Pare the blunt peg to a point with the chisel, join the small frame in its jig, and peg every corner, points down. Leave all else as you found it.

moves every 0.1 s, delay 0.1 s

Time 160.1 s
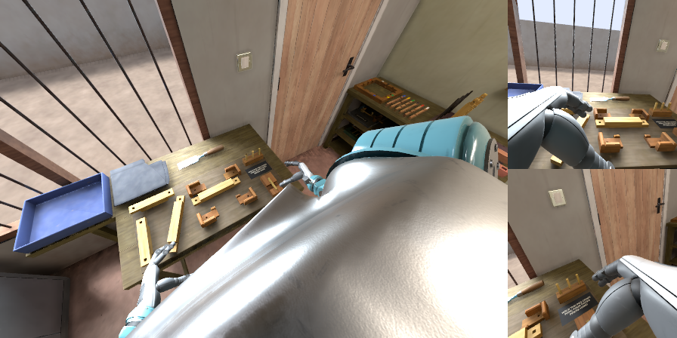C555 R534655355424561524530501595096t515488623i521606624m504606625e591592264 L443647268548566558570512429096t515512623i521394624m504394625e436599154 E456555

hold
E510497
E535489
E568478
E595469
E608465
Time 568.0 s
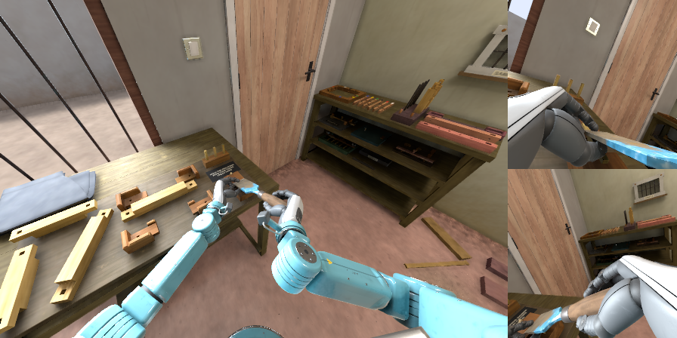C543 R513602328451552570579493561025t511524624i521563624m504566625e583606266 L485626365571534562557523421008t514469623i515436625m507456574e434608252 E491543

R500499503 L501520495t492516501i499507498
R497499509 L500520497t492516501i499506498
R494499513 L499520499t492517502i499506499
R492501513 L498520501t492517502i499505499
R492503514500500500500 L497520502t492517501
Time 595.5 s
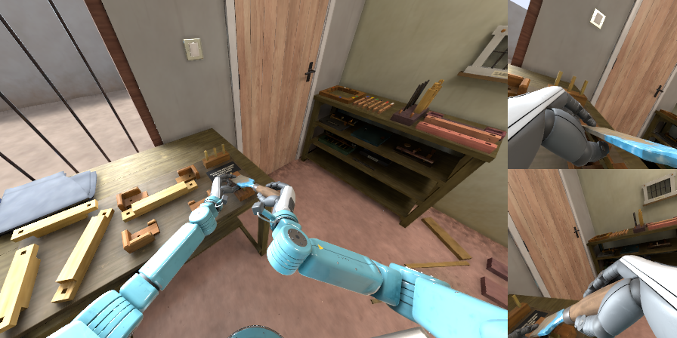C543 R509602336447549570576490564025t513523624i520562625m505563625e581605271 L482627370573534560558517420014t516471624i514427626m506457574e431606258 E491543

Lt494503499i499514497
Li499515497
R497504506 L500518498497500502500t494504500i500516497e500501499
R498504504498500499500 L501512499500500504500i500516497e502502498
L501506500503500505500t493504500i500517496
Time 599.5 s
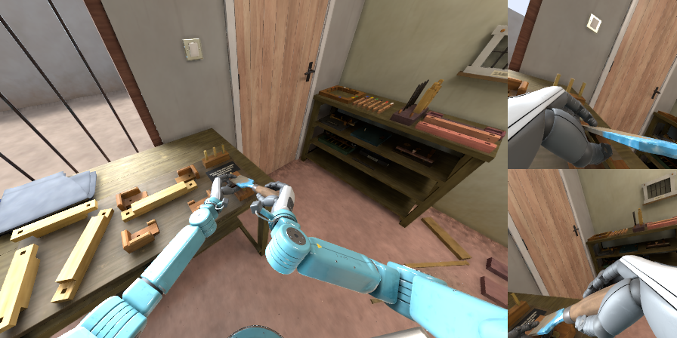C543 R508602336448550569576491564024t513523624i521561624m504564625e580605272 L482627369572534560556522420018t517476625i516428626m506457574e433607256 E491543

R494503511 L496518503i498513497
R494504512 L496519502t491499499i498513497
R494505511 L496519502i499512497
Lt492499499i499512497
L497520500
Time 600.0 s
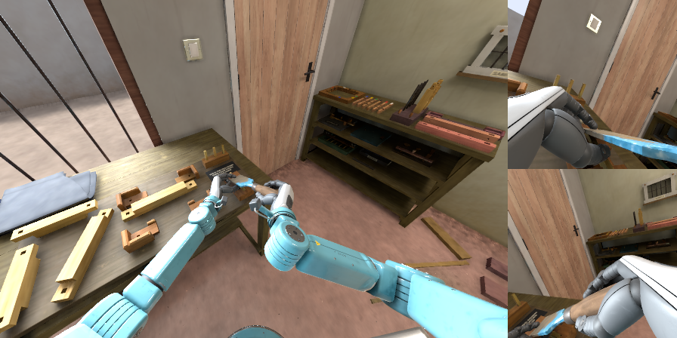C543 R508601337448551569576491564024t512523624i521561624m504563625e579605273 L481626371572534560556522420015t515475625i515432625m506457574e433606257 E491543

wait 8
Li500510497
Lt494502500
hold
Lt493503500
Lt493503500
hold
Li499511497
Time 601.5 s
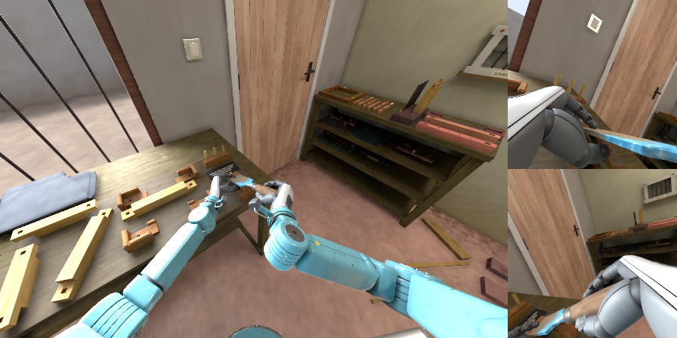C543 R508601337448551569576491564024t512523624i521561624m504563625e579605272 L481627371572534560557522420014t515473624i515432625m506457574e433606257 E491543

R495505509
R494505510 L497519499t493504500i500512497
L497520500
R494506510 L497520501
R494506511 L497519500
Li499511498
hold
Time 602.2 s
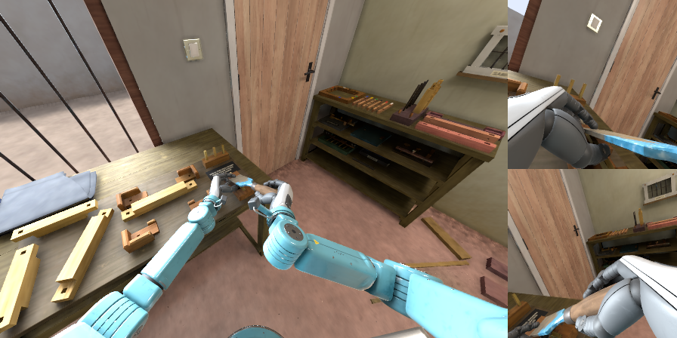C543 R507601338448551569576491564024t512523624i521561624m504563625e579605273 L480627371572534560556521420015t515475624i515433625m506457574e433606258 E491543

hold
hold
R497507508498503504500 L498514500498499502500
R499507505495505508500 L499509501500499504500e499501499
R501506503496504506500 L499504502501499505500i499509497e499500499
R501504501 L500500501502500504500t492500500e501500499
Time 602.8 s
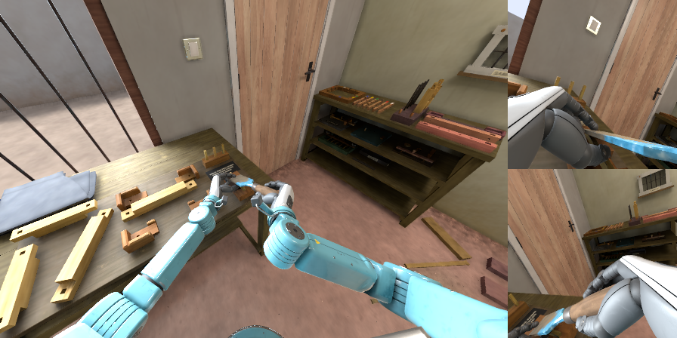C543 R508601336447550568579499562024t512523624i521561624m504564625e578605271 L481626371571535561556525421015t516476625i515435625m506457574e433606257 E491543

R503503498 L502499498i499506498
R505502494 L505500494t493498499i499503499
R506501492 L506502492500499501500i498501500
R507500492t504521495i499491497 L507502491i498499500
R507500492t503517497i499493498m500493498 L507502491500500501500t498502500i498497500
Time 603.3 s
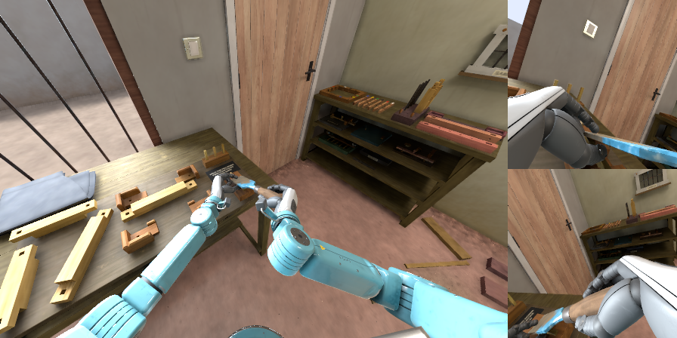C543 R511602333447550569579499561025t513523624i521561625m504564625e581606268 L483625368570536562556527422009t511472624i516439624m506457574e433607255 E491543

R506500492e507499498 L507502491t499504501i497496501
Lt500505501i497496501
R502500498t502517496i500492497 L502502497t501505501i499496501
Lt501505501i500497500
Lt501504501
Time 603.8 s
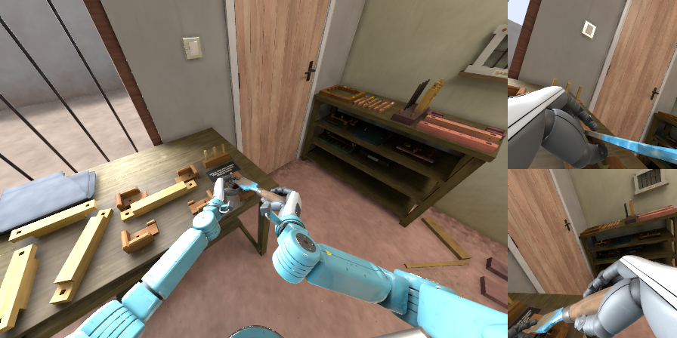C543 R513602331447550569579499561025t513523624i521562625m504564626e583606267 L485625366569536562556527422013t513473624i515434625m506457574e433608253 E491543

hold
Lt500503500
Lt500502500
R499500500 L500502500
R498500502 L499507499499500499500t500501500
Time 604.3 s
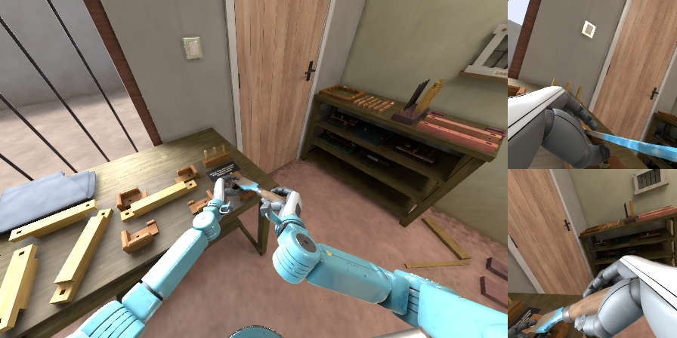C543 R513602331447550569579499561025t513523624i521562625m504564626e583606267 L485626365569536562556528422016t514476625i515433625m506457574e433608253 E491543

R496500504 L498512499498500498500
R495500506 L498517499497500498500
R495501508t502519495i499491497m500492497 L497520499496500499500
R495502508t503521494i499490496m500491496 L497519500496500500500t496503501
R494503509t504524493i499489496 L496518502t495504501
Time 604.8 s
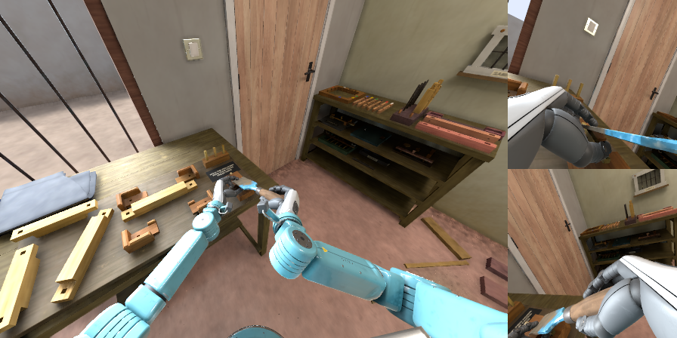C543 R511602333448550569579499561024t511523624i521561624m504564625e581606269 L484628366571534561556525421015t519473624i517429626m506457574e435608253 E491543

R494503510m501491497 L495518503t493504501i497505500
R494503511 L495518504i497507499
R495502509m501490497 L496517503t491504500i497509499
R494502509 L496517504t489503499i497510498
R493503510 L495518505t489503499i498511498
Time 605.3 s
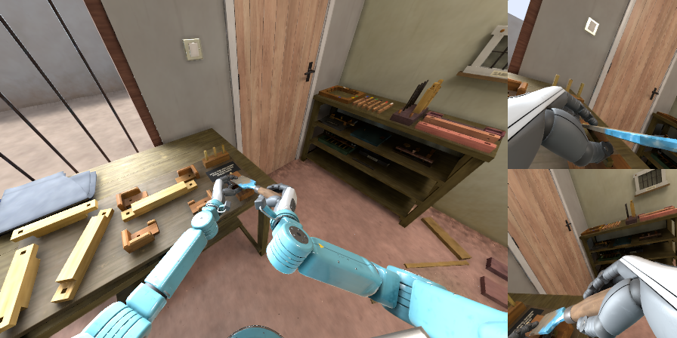C543 R510602335448550569579499561024t510523624i521561624m504564625e579606270 L483627368571534561556525421018t520475625i517428626m506457574e436608254 E491543

R493503512t507524494m500491497 L494518505t488501499i498510498
R492504513 L494519505t487499499i497510498
R491505514500500501500 L494519506t486497499
R492505513 L494519505t486497499i497510498
R495503509 L496519501t486497499i498513497
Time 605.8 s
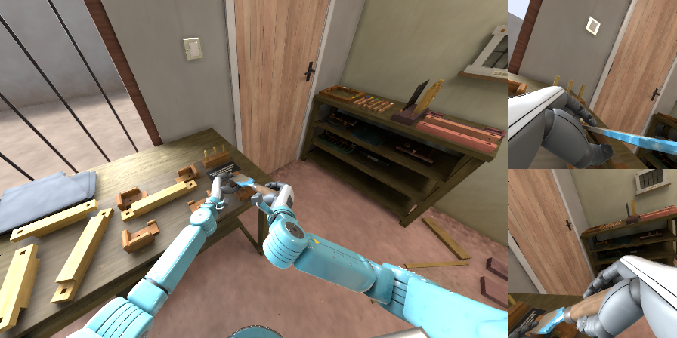C543 R508602337448550569579499561024t511523624i521561624m504564625e578606271 L482627370572534561556524421019t519476624i515427626m506457574e437607255 E491543

R498500505 Lt484499499i499515497
Lt484501499i500516497
Lt484504499i501517496
Lt483505499
Li501518496
R500501501498501501500 L500511498t482506499i501519495
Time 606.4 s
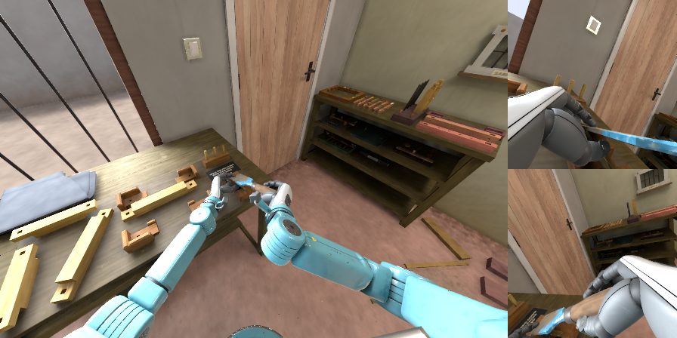C543 R507602338447550569579499561024t511523624i521561624m504564625e577606271 L481627371571534561557524421013t518471624i514428626m506457574e437607256 E491543

R503501497496501501500e500499501 L501502499498500502500t482506499i502519495
R505500494497501501500 L503499496t483507499i502519495
R506499492t504523494 L505501492
R507499491499501500500t503521495i500490497 L505504490t488506499
R506500491t502519495i500491497m501492497 L506506490t491507500i500507498
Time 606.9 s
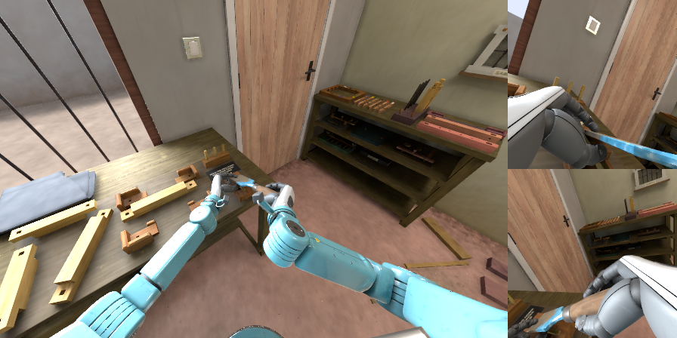C543 R509602336447552567580502560024t513523624i521561624m504564625e578606270 L482625369571535561557524421009t510473624i516439624m506457574e432606256 E491543

R506500492t502521495i499490497 L506506489t493508500i500506498
R507499491t502523493i499488495m501490496 L507507488t495509501i499504499e496502495
L506509490t496510501i499503499e499502495
R500500501t502516496i500493497m500493497 L502514494t498511501i499501499
R497500505i499494498 L499518497t498510501i498500500
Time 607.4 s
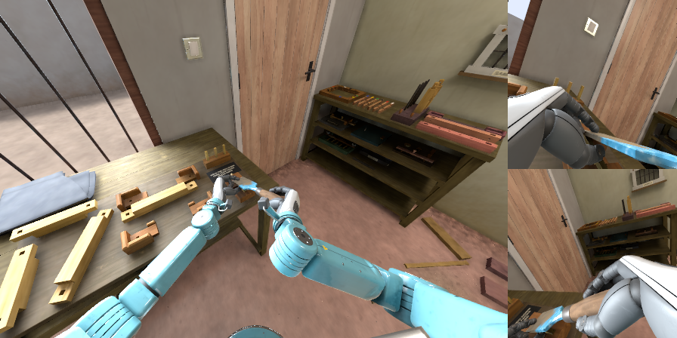C543 R512603332448553567580503560024t511523624i521561624m504564626e580606268 L485625366571535561556524421009t509472624i516439624m506457574e431607254 E491543

R495500507t504518496i499493498 L498522497t499510501i499500500
R494501509t505520495i499492498m501492497 L497524498t499509501i499500500
R493502511t505523494i500490497m501491497 L496523500i498501500
R492502512t506524494 L495521503t496508501i497502500
R492502513t507524494i500490496 L494520504
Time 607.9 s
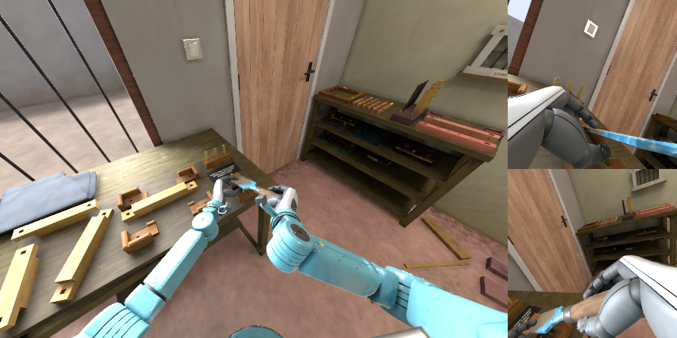C543 R510602334448553567580503560024t509523624i521560624m504564625e578606270 L484627367571533562556526421017t516476624i516432625m506457574e435608253 E491543

R491504515t508524494e494498508 L493519506t493505501
R490505516 L493519507t492503500
R492502511 L495518504t490500499i498510498
R495499507501500501500 L496514501t486498499
R498499503 L497508502t484498499i499513497
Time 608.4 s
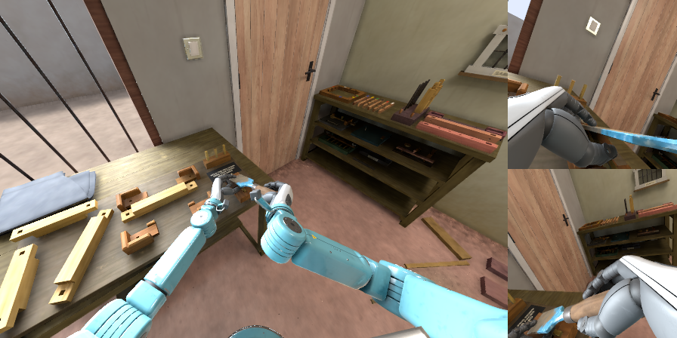C543 R508603338448553567580503560024t509523624i522560624m504565625e576606272 L482628369571534561556525421023t522480625i514426626m506457574e436607254 E491543

R502500498 L499500503t484497499i500514497
R505501494 L501498500t484495498i500514497
R506500492 L503499496t485493497i500512497
R506499492 L504502493t489493497
R506499492t503516496i499493498m500493498 L504503492t491494498
